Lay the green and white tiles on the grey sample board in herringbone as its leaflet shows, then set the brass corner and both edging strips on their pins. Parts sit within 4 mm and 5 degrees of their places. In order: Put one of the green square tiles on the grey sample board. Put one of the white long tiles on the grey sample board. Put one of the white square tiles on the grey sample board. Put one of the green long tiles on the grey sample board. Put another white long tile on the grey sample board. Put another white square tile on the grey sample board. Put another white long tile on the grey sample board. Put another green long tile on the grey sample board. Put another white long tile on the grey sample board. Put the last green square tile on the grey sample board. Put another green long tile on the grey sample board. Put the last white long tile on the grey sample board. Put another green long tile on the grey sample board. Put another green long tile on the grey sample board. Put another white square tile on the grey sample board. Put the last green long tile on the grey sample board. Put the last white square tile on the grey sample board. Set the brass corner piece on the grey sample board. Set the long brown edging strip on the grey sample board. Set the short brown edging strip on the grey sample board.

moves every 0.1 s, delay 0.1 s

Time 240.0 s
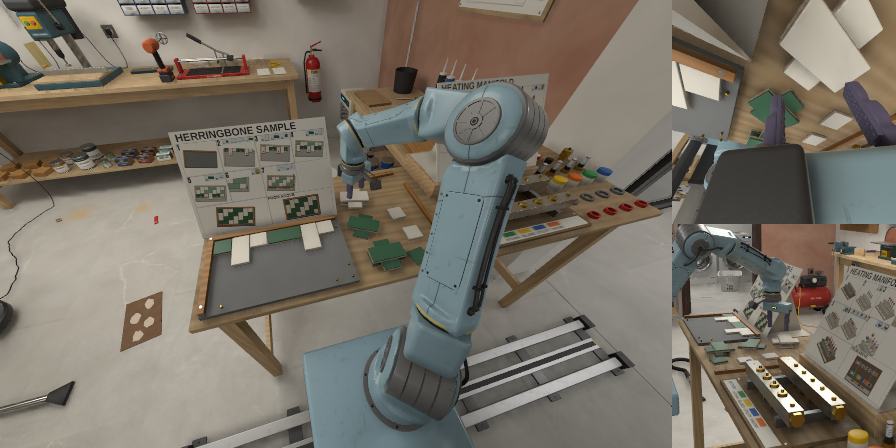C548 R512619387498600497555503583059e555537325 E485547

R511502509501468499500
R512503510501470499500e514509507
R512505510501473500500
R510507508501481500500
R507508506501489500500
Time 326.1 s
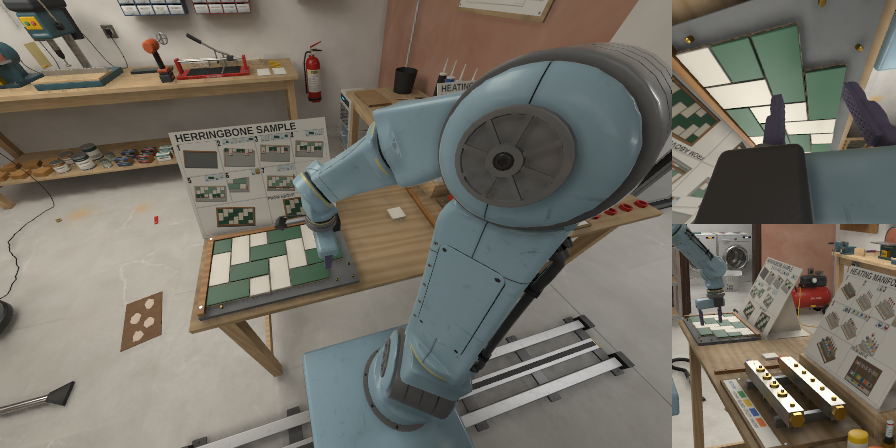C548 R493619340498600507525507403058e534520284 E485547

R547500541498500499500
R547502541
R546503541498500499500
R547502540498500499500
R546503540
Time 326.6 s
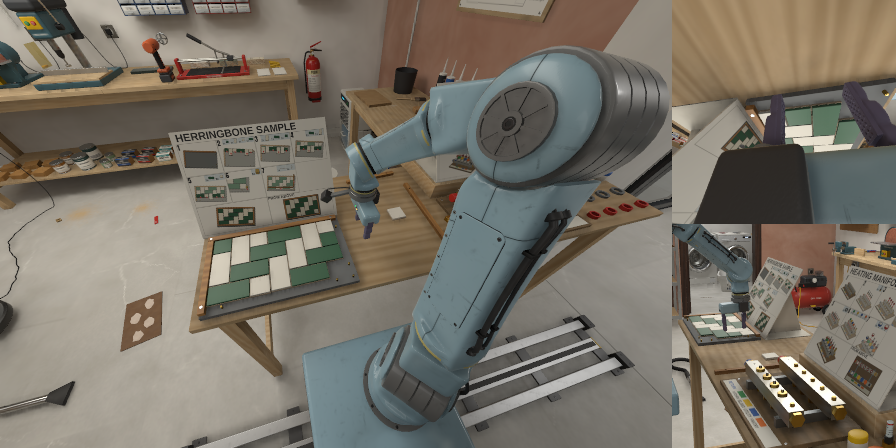C548 R519619363499600503526503403058e547523298 E485547

R547505541499500499500e529517530
R546507541498500499500e529519532
R542511537499500499500e525519529
R534514531e520519526
R522516521500500499500
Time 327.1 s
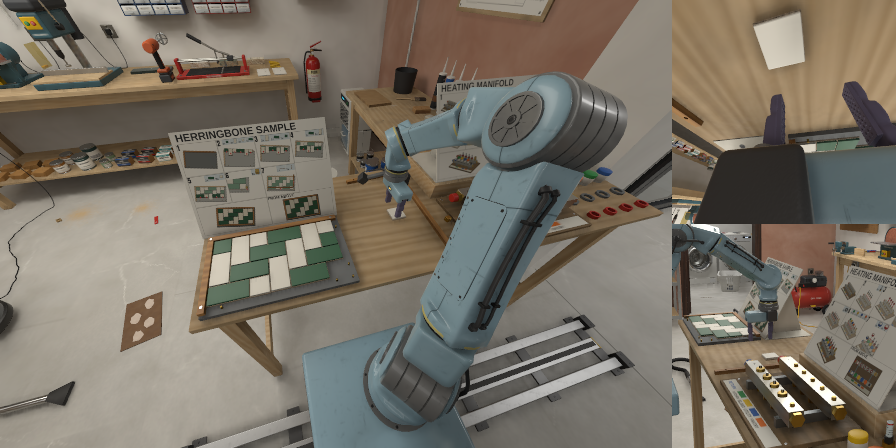C548 R544622384499600500526500403058e562532314 E485547

R512515511
R503508504
R500503501
hold
hold
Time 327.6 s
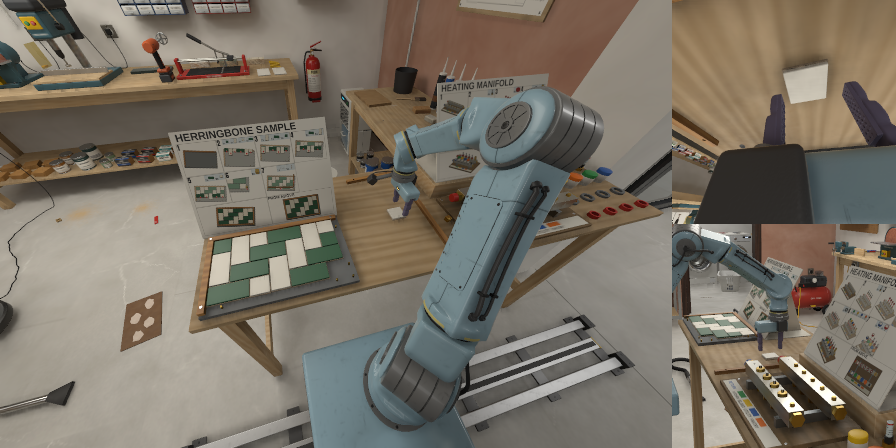C548 R551628390500600500526500403058e566537320 E485547

R500505500
R500511500
R500513500
R500511500
R500508500
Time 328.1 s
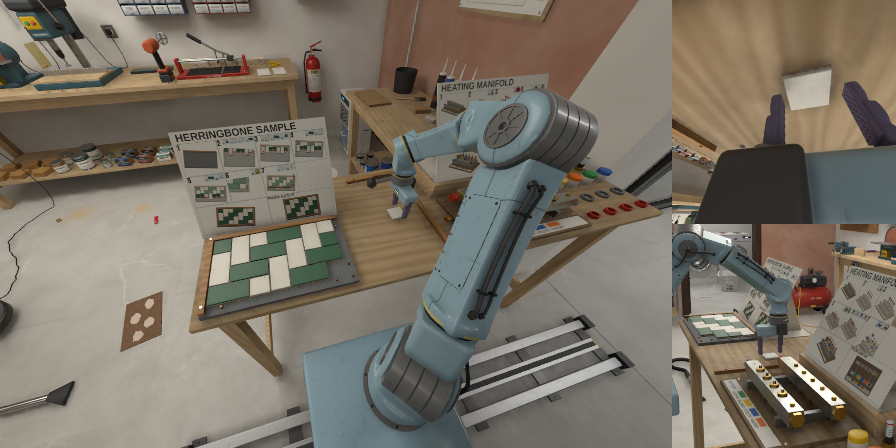C548 R550631390500600500526500403058e567538321 E485547

R499505500
R499502500
hold
hold
R500500500500500500483
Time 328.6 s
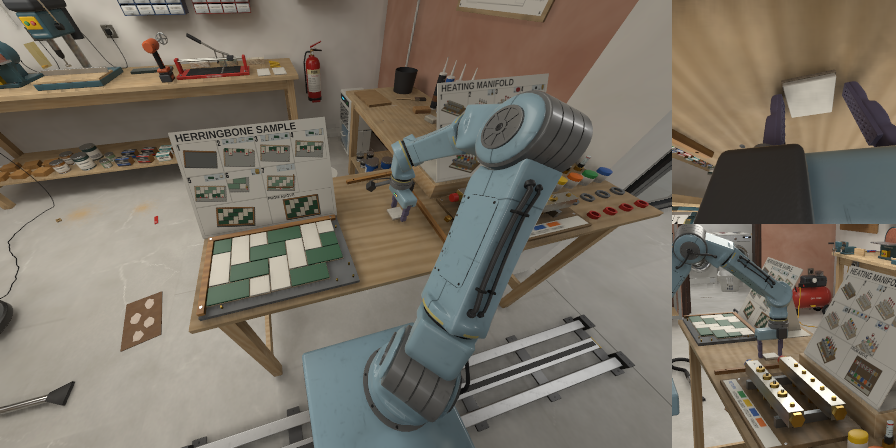C548 R550634390500600500526500403058e567539323 E485547

hold
hold
hold
hold
hold
R500500500500500500490
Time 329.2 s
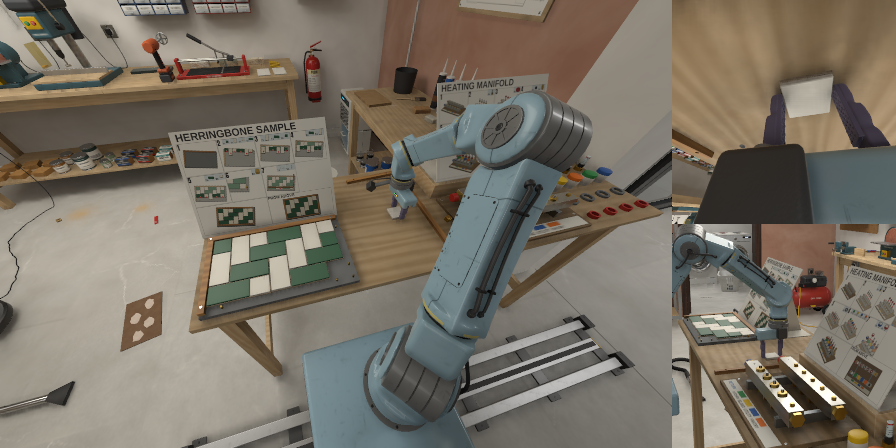C548 R550634390500600500526500403048e567539323 E485547

hold
hold
hold
hold
R498490498
R495481494
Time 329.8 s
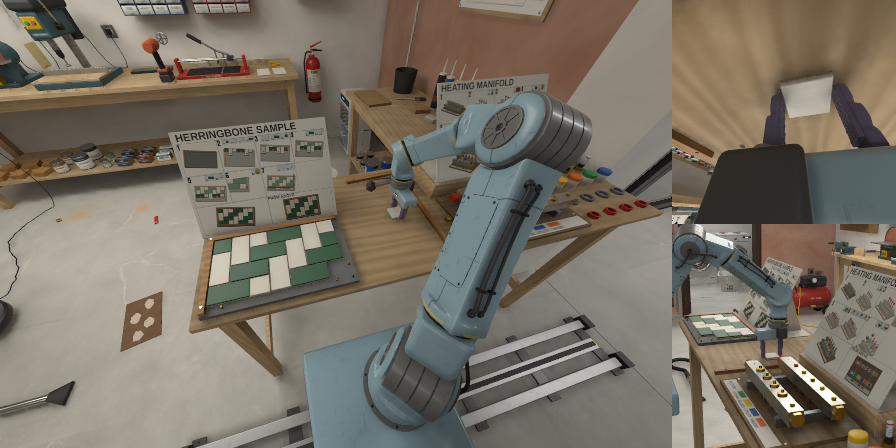C548 R550634390500600500526500403048e567539322 E485547

R486475483
R476474473e486479471
R468478463501500501500
R464485458502500501500
R460490455502500501500
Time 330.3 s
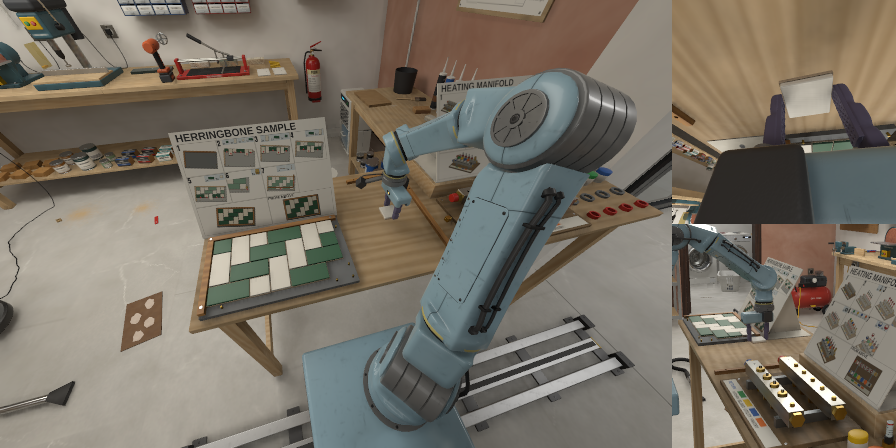C548 R539621376500600502526502403048e560530310 E485547

R460493454502501501500
R461496455502501501500
R460497454502500501500
R460500454502500501500
R461503455
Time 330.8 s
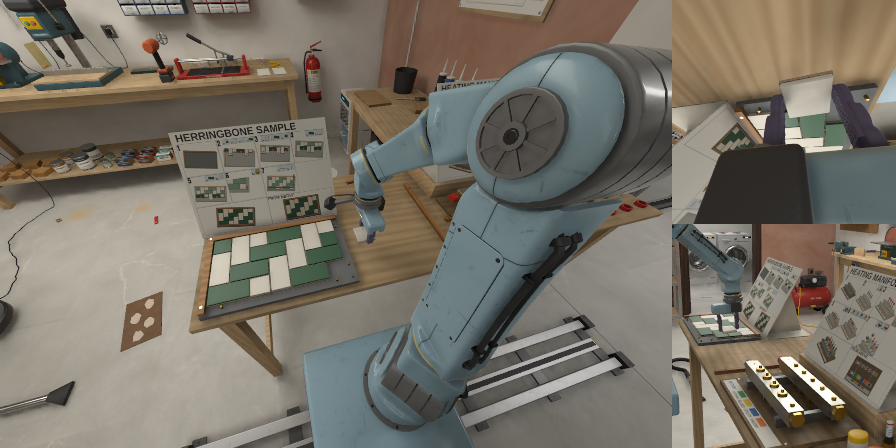C548 R519618354499600506525506403048e542520288 E485547

R465509460501500501500
R470514467
R481517479
R490516490
R496510497500500501500
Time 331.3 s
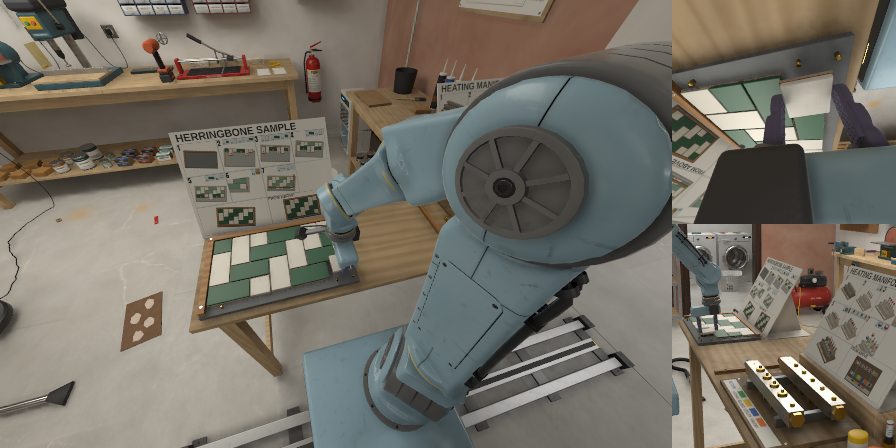C548 R502625334498600508525508403048e532519277 E485547

hold
hold
hold
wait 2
R500500501501500499500
R500500502
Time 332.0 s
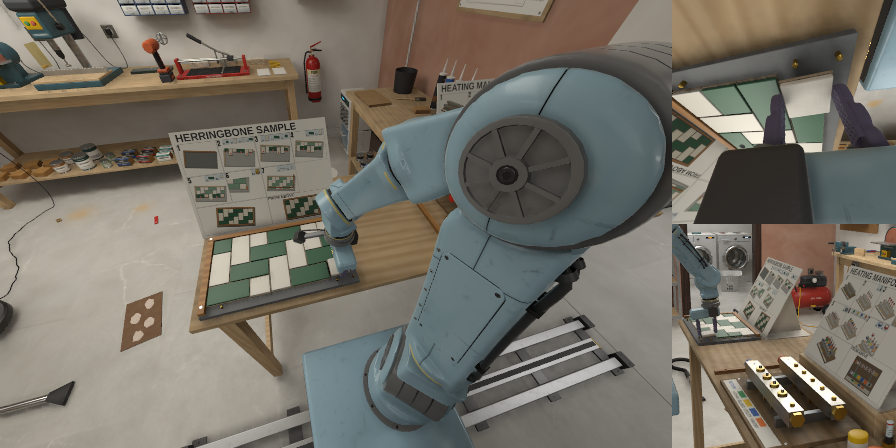C548 R501627334498600508524508403048e534519280 E485547

R500502502501500499500
R500505501
R500506500
R499505500
R498503500
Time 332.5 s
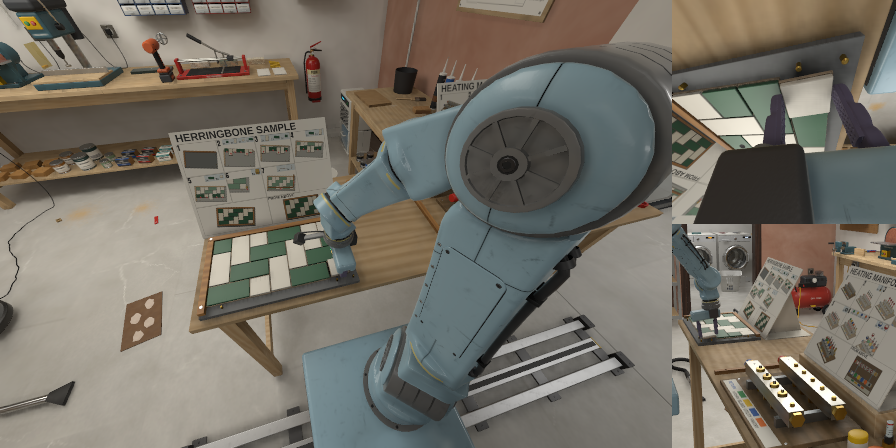C548 R501628335499600509525509404048e535519283 E485547

R498502501
R499502501
hold
hold
R499500500500500500510
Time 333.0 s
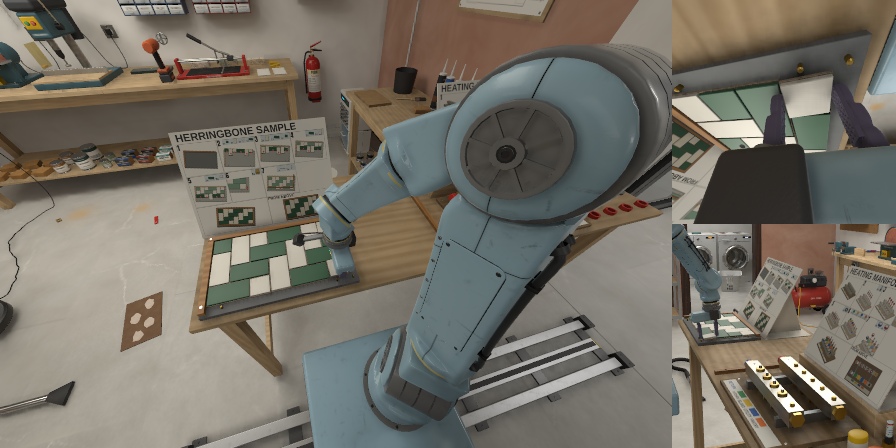C548 R500630335499600509525509404048e536520285 E485547

R499500500500500500508
R500500500
hold
hold
hold
R503491501
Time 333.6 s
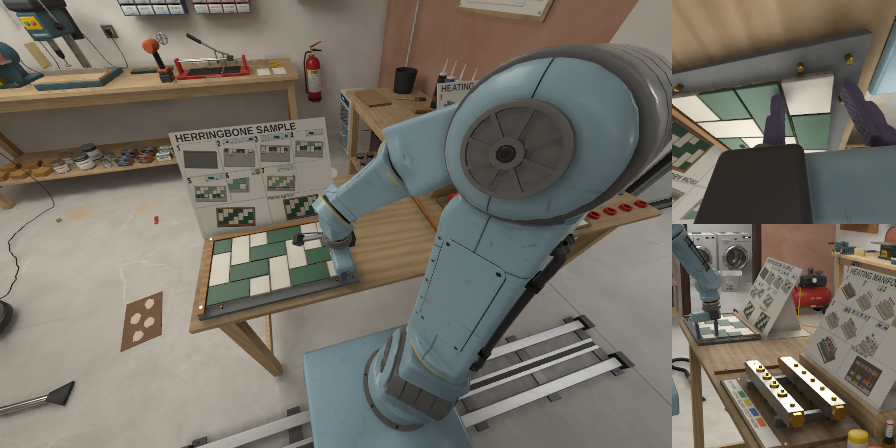C548 R500630335499600509525509404056e536520285 E485547

R507482503
R517478508
R529479514499499500469e486500475
R541483519499498500500
R548489523499497500500
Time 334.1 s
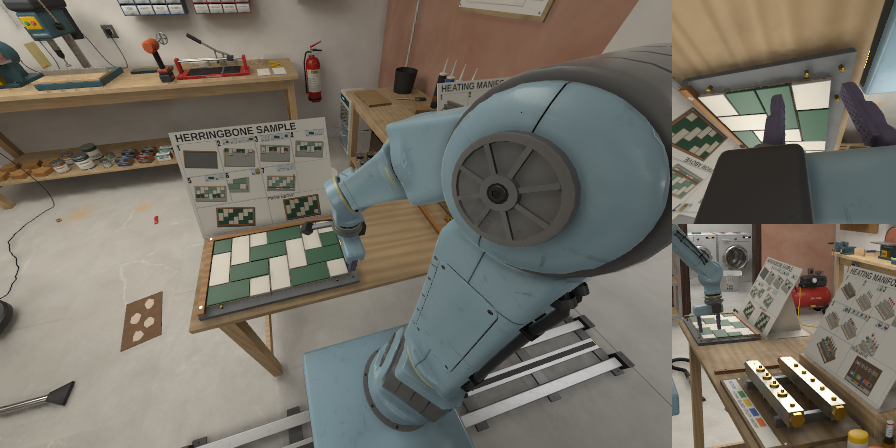C548 R506622338499600509525509404056e531519274 E485547

R552495526498496500500
R554499525498496499500
R554501525498496499500
R554501526498496499500
R554502526498496499500
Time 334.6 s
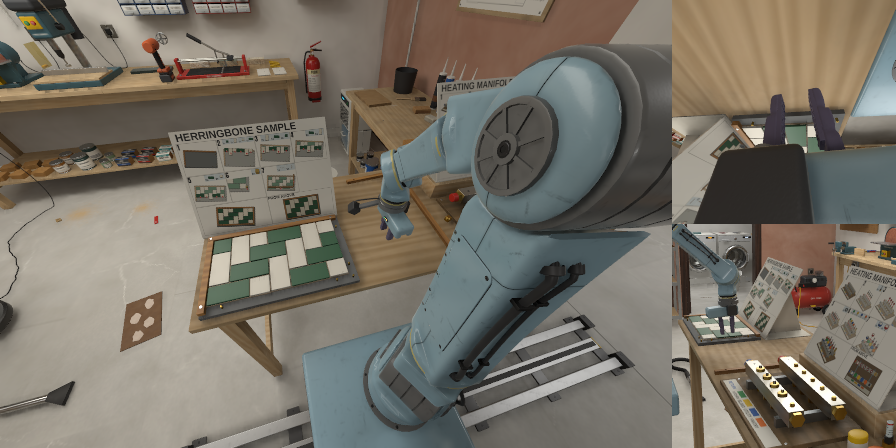C548 R536618352498600506532506405025e540519282 E485547

R554502526498495499500e538508525
R554502526498496499500e540511524
R554502526498496499500e538513523
R553504526498496499500e536515523
R552506526499497499500e535517523
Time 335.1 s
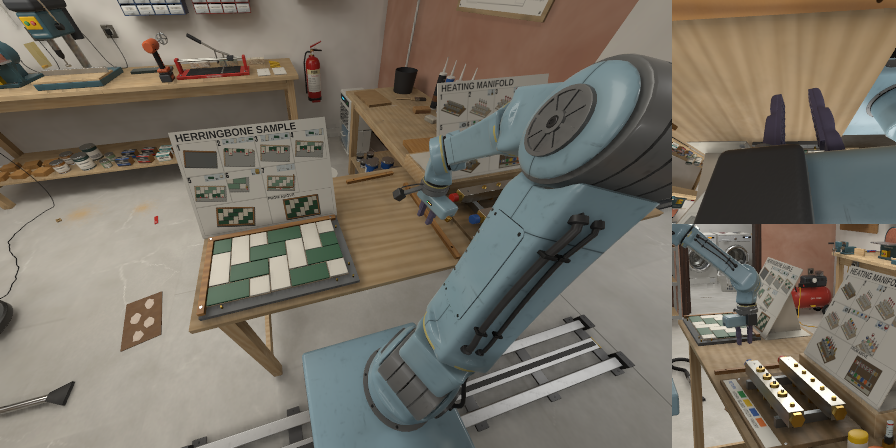C548 R566618366499600502539502408025e560525295 E485547

R549510524499497499500e533519522
R542513520e529519520
R528515514500499499500
R515515508
R505510504
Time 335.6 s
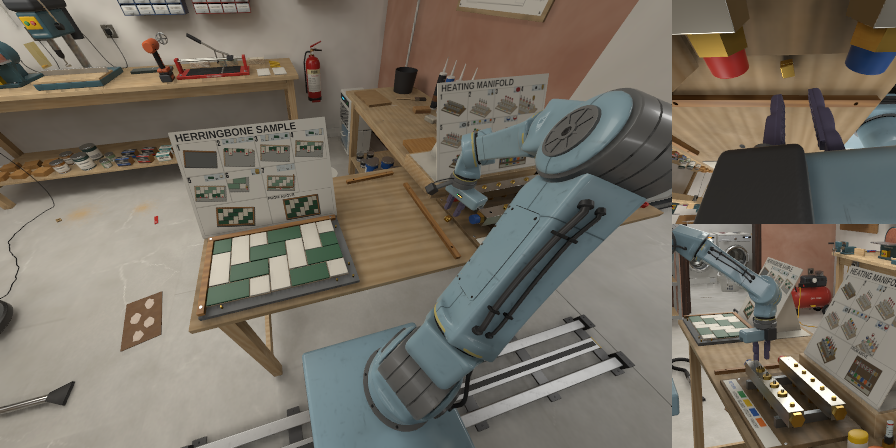C548 R589624377499600500543500410025e576534306 E485547

hold
R500500500
hold
hold
R500504501500499500500
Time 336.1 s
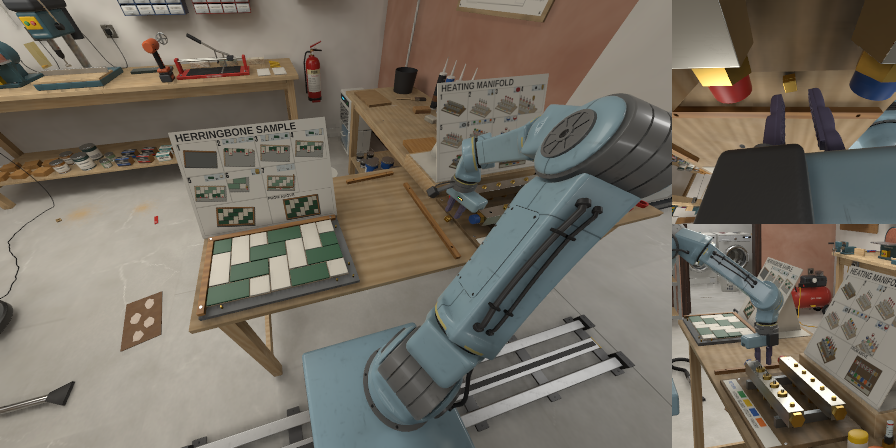C548 R591627378500600500543500410025e578535307 E485547

R499509501500498500500
R499511501500498500500
R500509500
R501507500500499500500
R500504500
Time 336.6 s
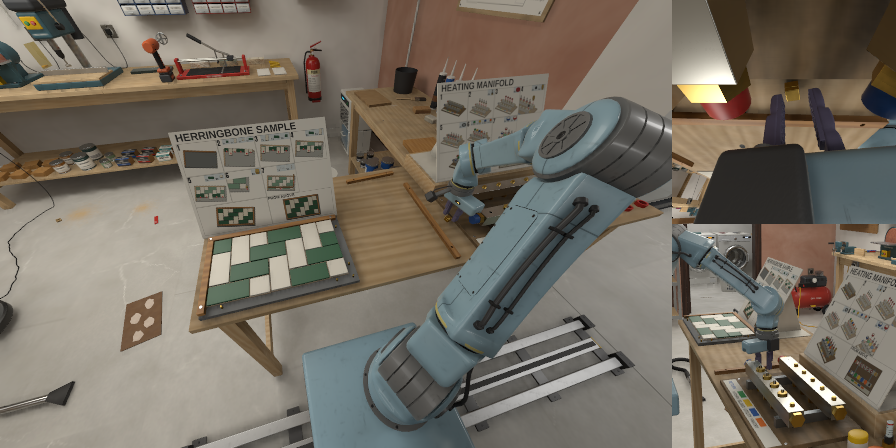C548 R591631378500600500546500411025e579536309 E485547

R500502500
hold
hold
R500500500500500499484
hold
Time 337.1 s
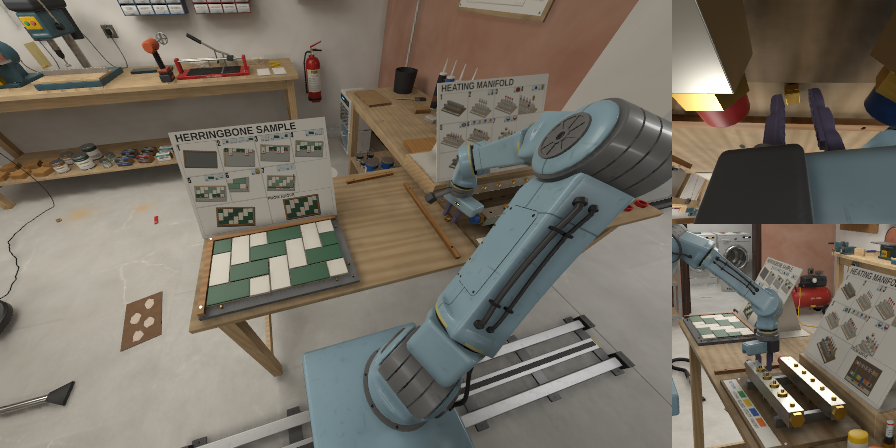C548 R591632378500600500546500411025e580537309 E485547

hold
hold
hold
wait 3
R498491499
R494482496
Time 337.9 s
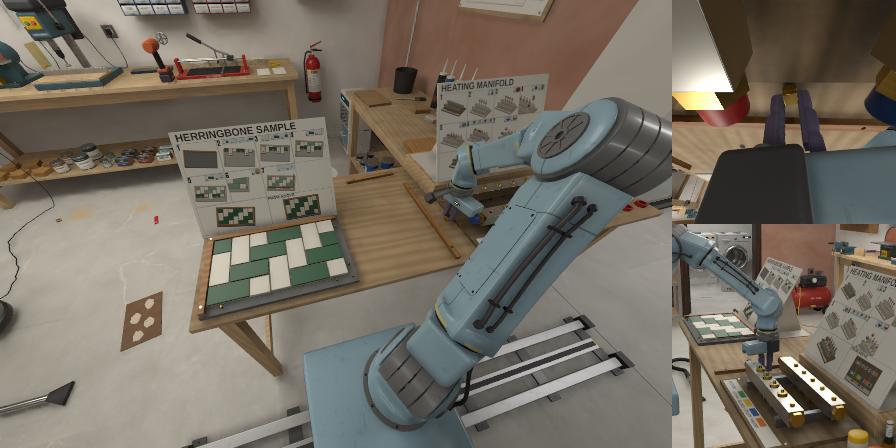C548 R591632378501600500546500411014e579537309 E485547

R483476488500501500500
R472476480
R461479474500502501500e471479474
R454485470499503501500e468480472
R452491468499504500500
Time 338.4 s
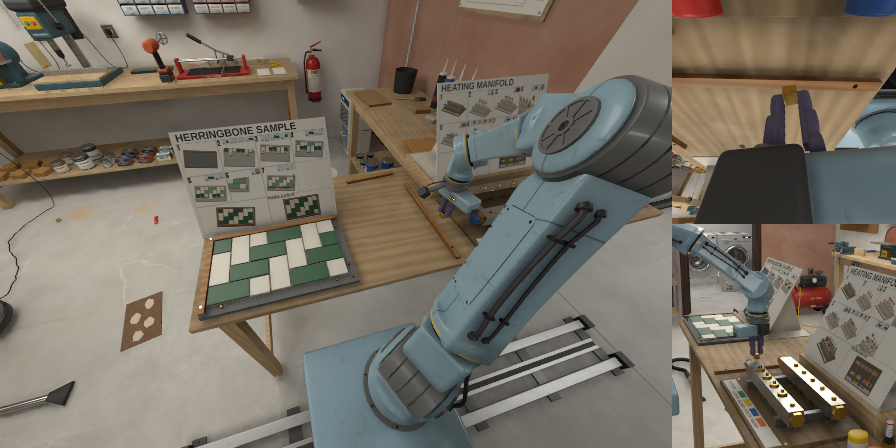C548 R581621372501600501545500411014e568528300 E485547

R451495467500505500500
R452497467500505501500
R451498467500505501500
R451498467500505500500
R451498467500505501500
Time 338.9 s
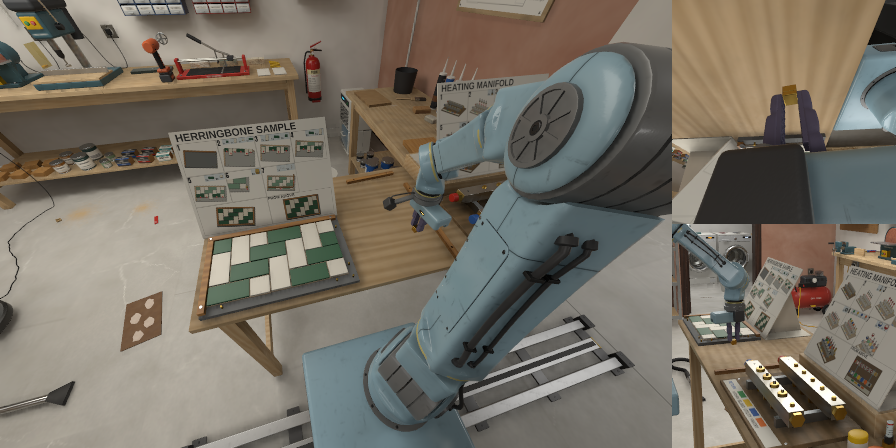C548 R553617353500600500536500407014e546520285 E485547

R452498468500505501500
R451499467499504501500
R451501467499504500500e462503467
R453505468500504500500e466505469
R458511472500503501500e478504477
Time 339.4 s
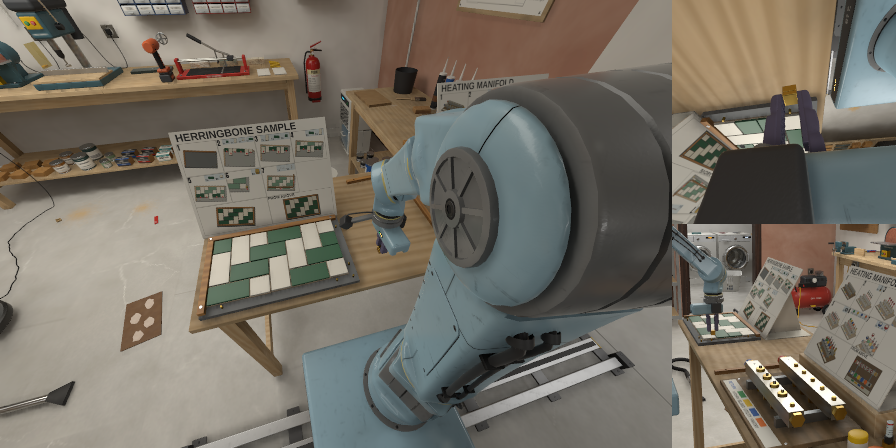C548 R526617334501600500528500404014e524519267 E485547

R466516477e489503488
R479517486500501501500
R489515494
R496509498
hold
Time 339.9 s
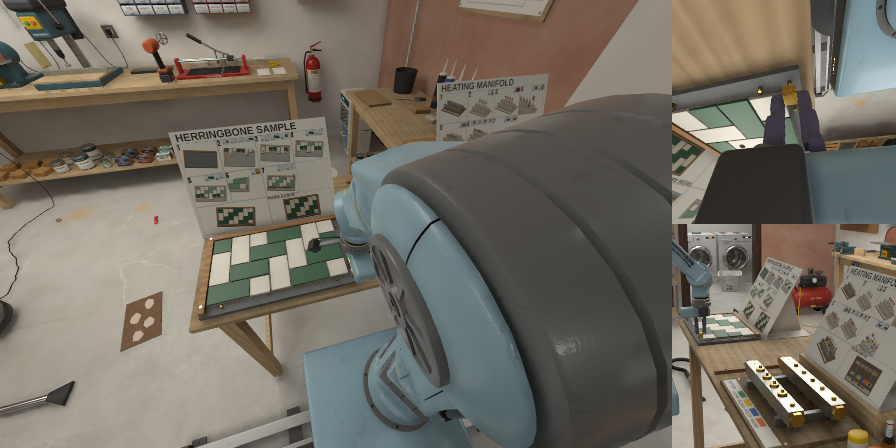C548 R511625324500600501524501403014e518520262 E485547

hold
R500500501
hold
hold
R501501501
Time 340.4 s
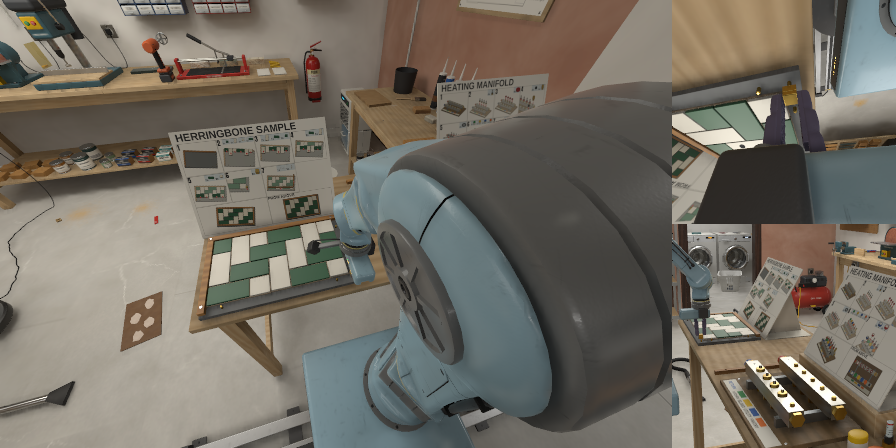C548 R510625324500600500524500403014e519520263 E485547

R501501502499499500500
R501502501
R500503500
R500504500
R500504500
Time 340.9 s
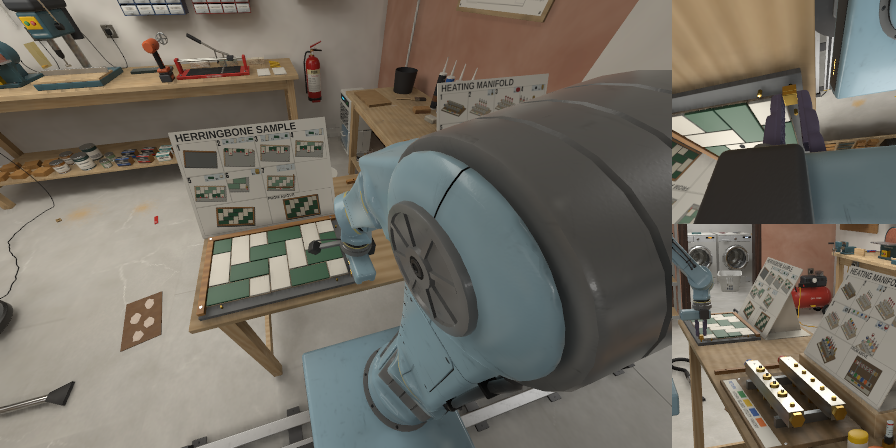C548 R511626325500600500525500403014e521520265 E485547

R500504500
R500503500
R500503501
R500503500
hold
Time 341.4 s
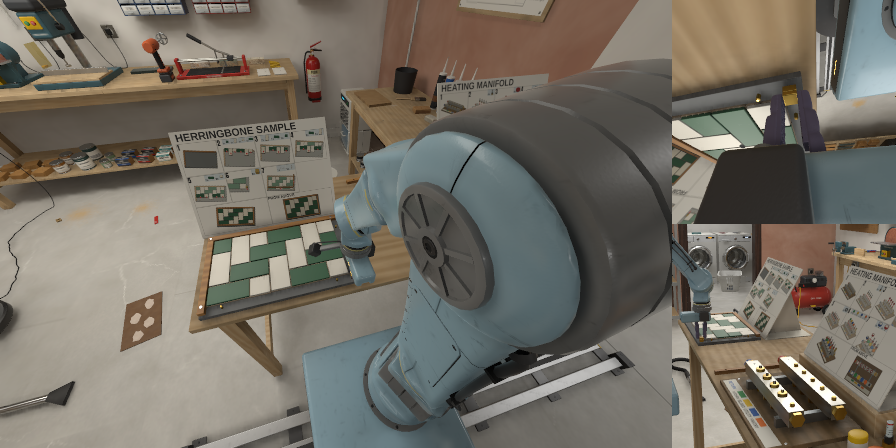C548 R511628325500600499525500403014e523519268 E485547

hold
R500500500500500500510
R500500500500500500509
hold
hold
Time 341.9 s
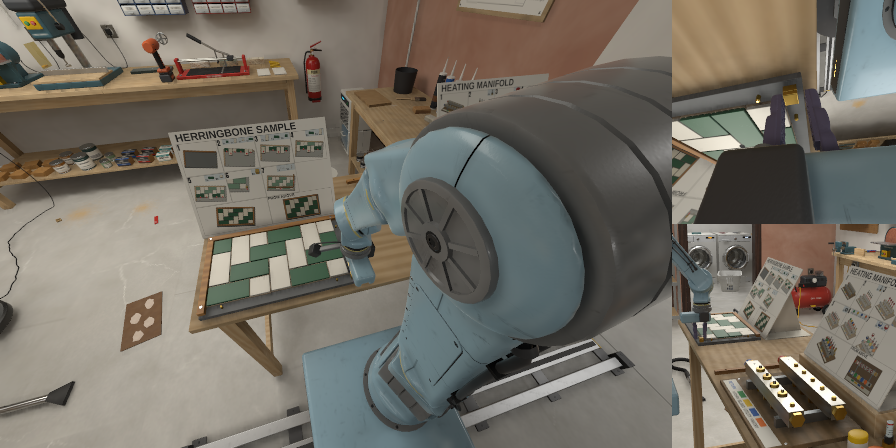C548 R511629324500600500525500403023e523519268 E485547

hold
hold
R502492502
R506483505500501500500
R515478512501505500500
R526478520500510500503
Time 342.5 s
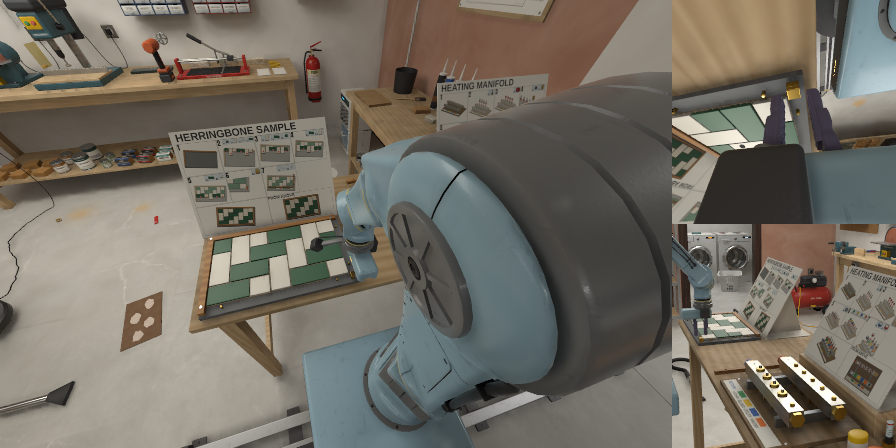C548 R513624326500600500524500403023e520520265 E485547

R536484528500518500503
R543490533500526500500
R544496533500530500500
R542499532500531499500
R539501531500532499500
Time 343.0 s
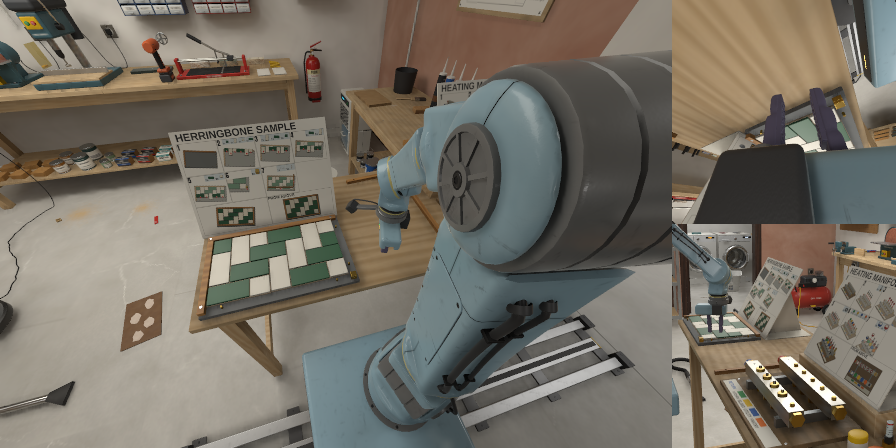C548 R534617342499600500481499402026e529519274 E485547

R537502529501532500500
R537503528501532500500
R536502528500532499500
R538502530500532499500
R539503531501531499500
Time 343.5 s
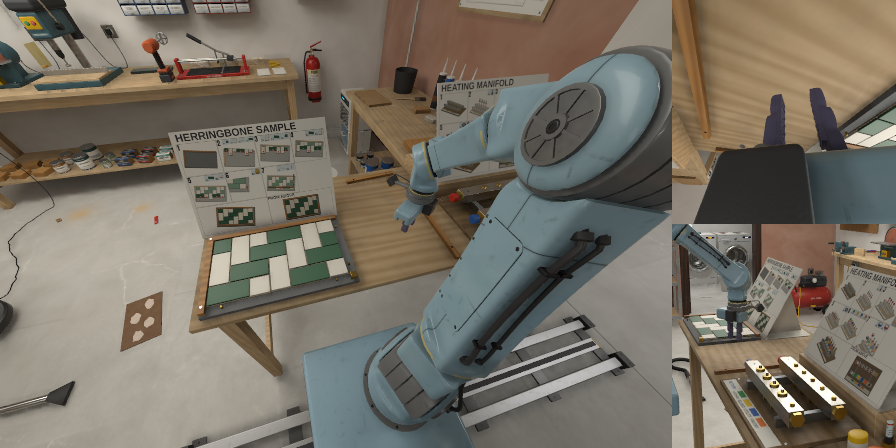C548 R554618358500600499429499430026e553522288 E485547

R541506531501530500500e531514525
R540508532501528500500e530516526
R537510528501522500500e525516525
R529513523500516499500e520515522
R519514515500509499500
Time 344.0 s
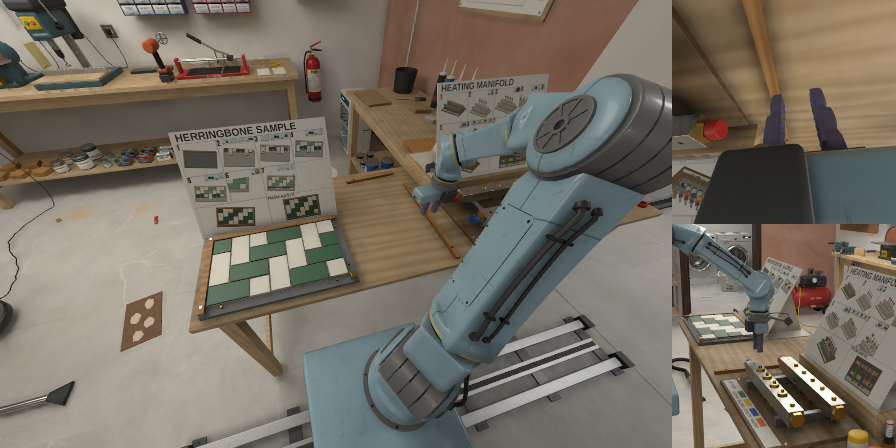C548 R576623374500600500404500473026e569529302 E485547

R510513509501503500500
R504508503
hold
R499500500
hold
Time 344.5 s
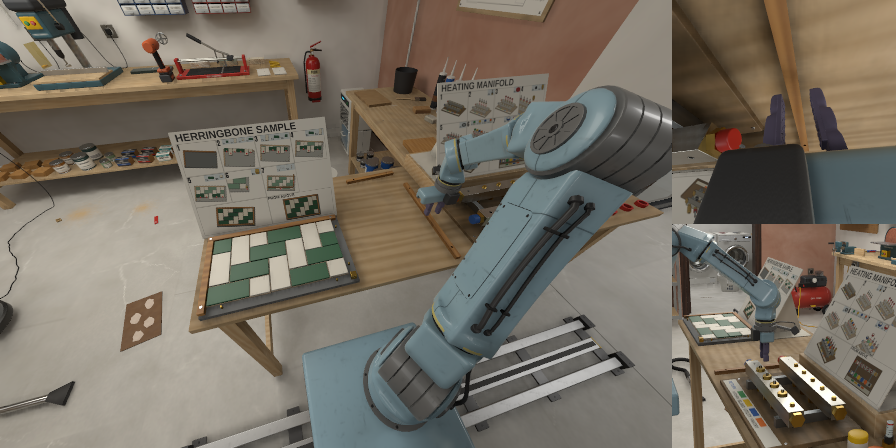C548 R580627377500600500402500479026e574533308 E485547

hold
hold
R500505500
R500510500
R499512500
R499509500
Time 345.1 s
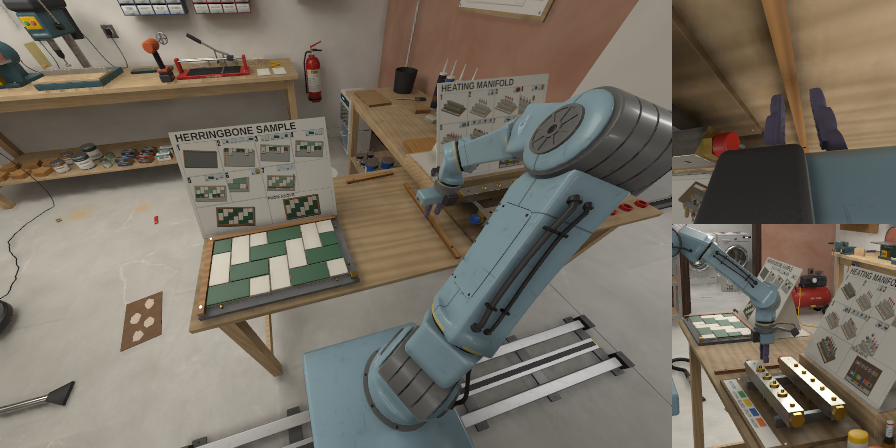C548 R580629377500600500402500479026e574534308 E485547

R500507501
R500505501
hold
hold
R500500499499500500483
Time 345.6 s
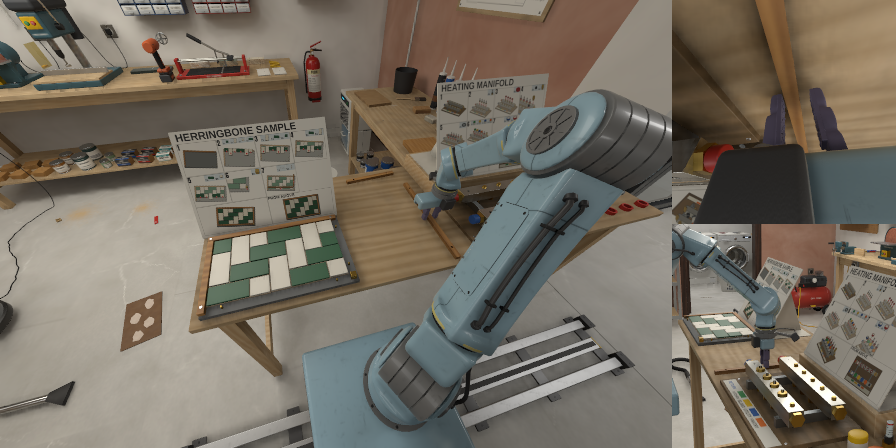C548 R579633377500600500402500478026e575535310 E485547

hold
R500500500500500500500
hold
hold
hold
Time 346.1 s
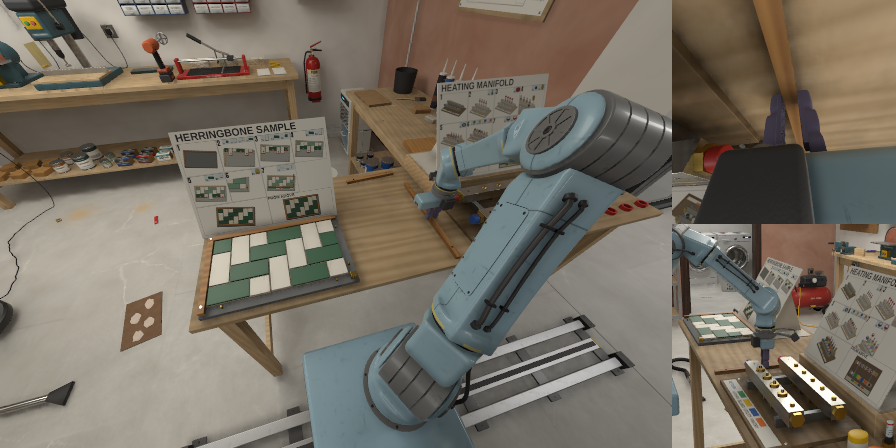C548 R579633377500600500402500478014e575535310 E485547

hold
R500500500500500500490
hold
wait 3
R497490499
R492479496500499500500
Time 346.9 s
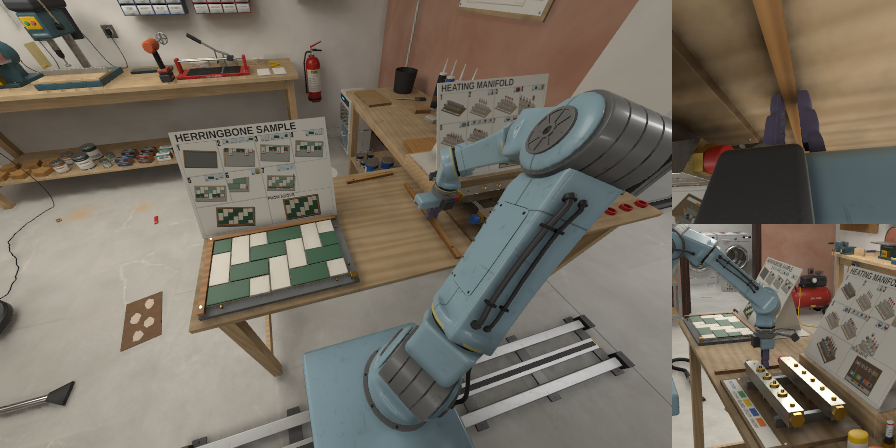C548 R579633377500600499402500478014e575535310 E485547

R479474488500496500500
R466475480500491500500e477481475
R454480473500486500500e473481472
R449487469500482500500e469482472
R446492468500478500500e467485473
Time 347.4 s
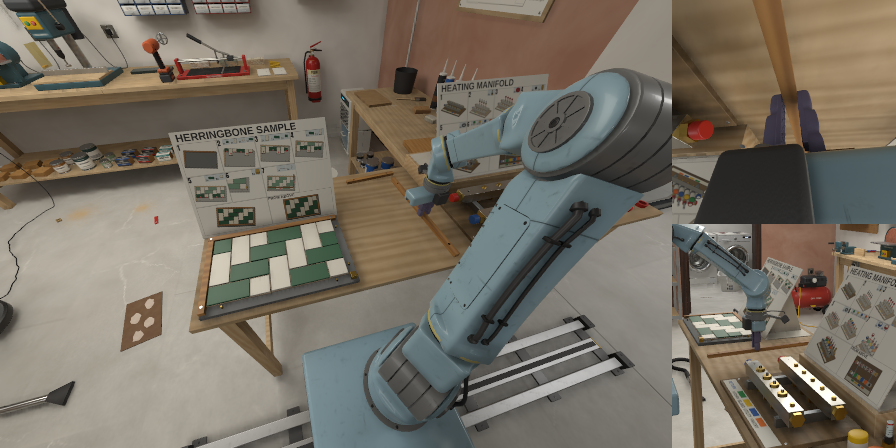C548 R565621369500600500406500466014e564527300 E485547

R446495468499476501500
R447497469499475501500
R449498471500475500500
R451498471500475500500
R453498472499475501500
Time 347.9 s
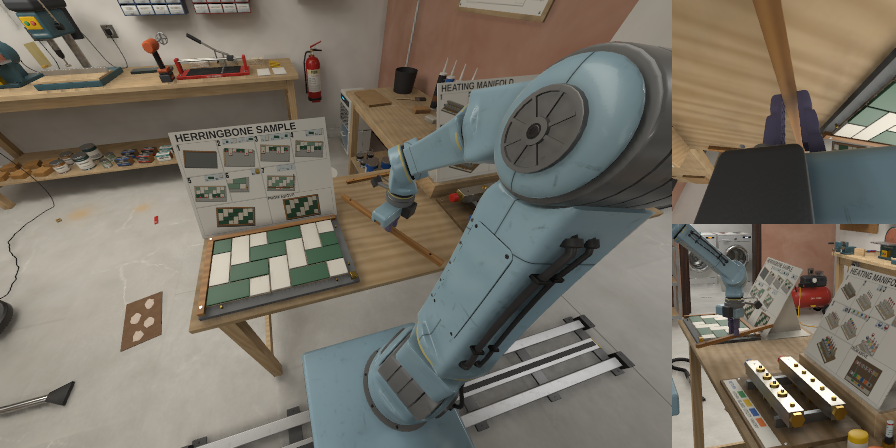C548 R537618352501600500430501429014e545520286 E485547

R453498473499474501500
R453498473500474500500
R452498472500475500500
R451498471499475500500e477501477
R449498471499475501500
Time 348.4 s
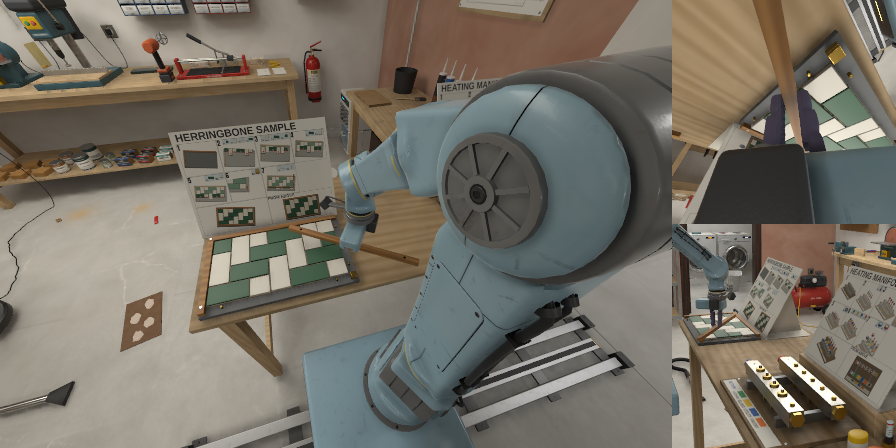C548 R511617337501600501471501404014e529519273 E485547

R448498471500476501500
R456499475500480501500
R465501480500485500500
R469503482499488500500e515498521
R472504484499490500500e527498542
